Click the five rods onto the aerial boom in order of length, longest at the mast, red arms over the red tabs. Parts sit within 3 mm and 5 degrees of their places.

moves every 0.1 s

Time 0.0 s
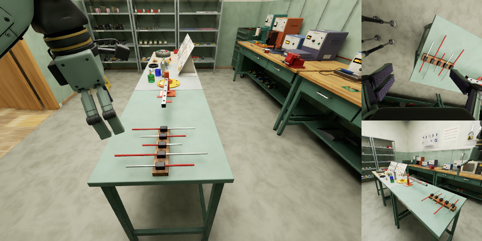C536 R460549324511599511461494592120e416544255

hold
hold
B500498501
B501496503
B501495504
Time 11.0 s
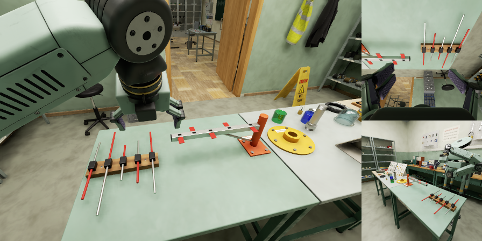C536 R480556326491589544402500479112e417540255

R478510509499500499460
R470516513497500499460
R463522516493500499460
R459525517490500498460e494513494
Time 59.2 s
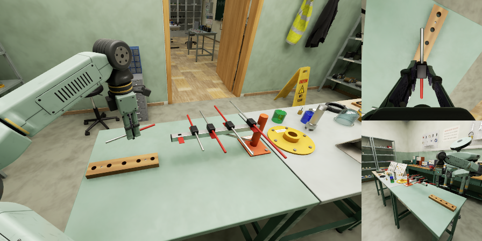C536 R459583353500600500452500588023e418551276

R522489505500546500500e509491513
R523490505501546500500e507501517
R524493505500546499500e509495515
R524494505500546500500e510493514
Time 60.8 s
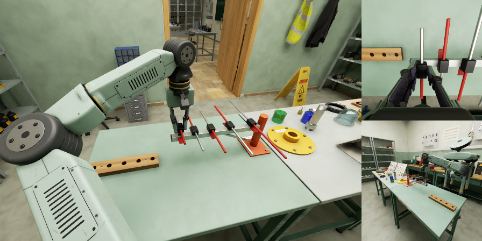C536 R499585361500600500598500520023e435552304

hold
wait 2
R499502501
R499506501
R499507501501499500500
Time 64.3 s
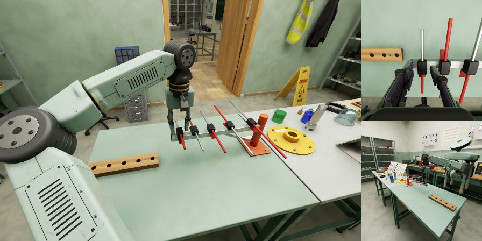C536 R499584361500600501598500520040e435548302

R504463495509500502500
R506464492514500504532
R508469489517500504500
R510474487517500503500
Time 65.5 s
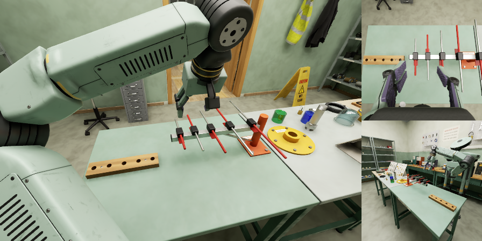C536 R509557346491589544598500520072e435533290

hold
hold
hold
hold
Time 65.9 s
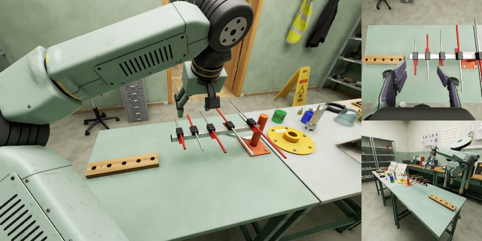C536 R509557346491589544598500520072e435533290

hold
hold
hold
hold
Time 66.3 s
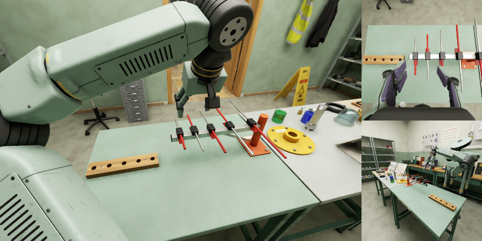C536 R509557346491589544598500520072e435533290

done
